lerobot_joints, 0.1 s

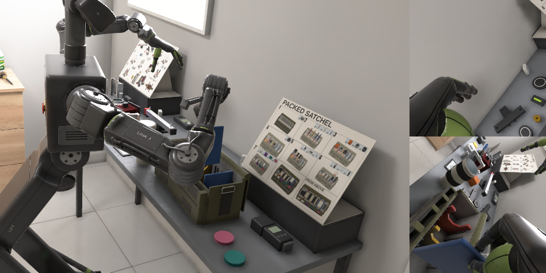R joints 70 45 -49 112 95 -80 -43, 445 -109 280, 34 4 -94, -15 99 -1, 0, tips 14 36 124, 16 55 125, 7 45 63, -11 43 56, -22 42 51. L joints 16 105 8 121 95 -60 26, 420 356 372, 17 -2 -99, -97 16 -17, 96, tips 15 12 123, 21 -106 124, 4 -106 125, -13 -107 122, -28 -104 102. Torso joints 432. Base. Camera -80 -1362 814, 35 85 -38, 93 -33 12
{"right_j1.pos": 70.4, "right_j2.pos": 45.0, "right_j3.pos": -48.6, "right_j4.pos": 112.0, "right_j5.pos": 95.1, "right_j6.pos": -79.8, "right_j7.pos": -42.6, "right_grip.pos": 0, "right_thumb_x.pos": 14.3, "right_thumb_y.pos": 36.5, "right_thumb_z.pos": 123.8, "right_index_x.pos": 16.1, "right_index_y.pos": 55.1, "right_index_z.pos": 125.5, "right_middle_x.pos": 6.7, "right_middle_y.pos": 45.1, "right_middle_z.pos": 62.5, "right_ring_x.pos": -10.5, "right_ring_y.pos": 42.6, "right_ring_z.pos": 55.8, "right_little_x.pos": -22.1, "right_little_y.pos": 41.7, "right_little_z.pos": 50.7, "left_j1.pos": 15.8, "left_j2.pos": 104.8, "left_j3.pos": 7.7, "left_j4.pos": 120.5, "left_j5.pos": 95.4, "left_j6.pos": -59.5, "left_j7.pos": 25.7, "left_grip.pos": 100, "left_thumb_x.pos": 15.0, "left_thumb_y.pos": 12.0, "left_thumb_z.pos": 123.1, "left_index_x.pos": 21.1, "left_index_y.pos": -105.7, "left_index_z.pos": 124.2, "left_middle_x.pos": 4.0, "left_middle_y.pos": -106.2, "left_middle_z.pos": 125.3, "left_ring_x.pos": -12.6, "left_ring_y.pos": -106.9, "left_ring_z.pos": 121.5, "left_little_x.pos": -28.2, "left_little_y.pos": -104.4, "left_little_z.pos": 102.2, "t1.pos": 432.0, "forward.pos": 0.0, "left.pos": 0.0, "turn_left.pos": 0.0}

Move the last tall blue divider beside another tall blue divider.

{"right_j1.pos": 68.4, "right_j2.pos": 47.1, "right_j3.pos": -47.9, "right_j4.pos": 110.2, "right_j5.pos": 96.0, "right_j6.pos": -79.5, "right_j7.pos": -46.9, "right_grip.pos": 0, "right_thumb_x.pos": 17.8, "right_thumb_y.pos": 60.7, "right_thumb_z.pos": 113.5, "right_index_x.pos": 21.0, "right_index_y.pos": 30.8, "right_index_z.pos": 113.9, "right_middle_x.pos": 6.7, "right_middle_y.pos": 45.1, "right_middle_z.pos": 62.3, "right_ring_x.pos": -10.8, "right_ring_y.pos": 42.8, "right_ring_z.pos": 55.5, "right_little_x.pos": -21.6, "right_little_y.pos": 41.7, "right_little_z.pos": 50.6, "left_j1.pos": 15.7, "left_j2.pos": 104.8, "left_j3.pos": 7.7, "left_j4.pos": 120.4, "left_j5.pos": 95.4, "left_j6.pos": -59.5, "left_j7.pos": 25.6, "left_grip.pos": 100, "left_thumb_x.pos": 15.0, "left_thumb_y.pos": 12.0, "left_thumb_z.pos": 123.1, "left_index_x.pos": 21.1, "left_index_y.pos": -105.6, "left_index_z.pos": 124.2, "left_middle_x.pos": 4.0, "left_middle_y.pos": -106.2, "left_middle_z.pos": 125.3, "left_ring_x.pos": -12.6, "left_ring_y.pos": -106.9, "left_ring_z.pos": 121.5, "left_little_x.pos": -28.1, "left_little_y.pos": -104.4, "left_little_z.pos": 102.2, "t1.pos": 432.0, "forward.pos": 0.0, "left.pos": 0.0, "turn_left.pos": 0.0}
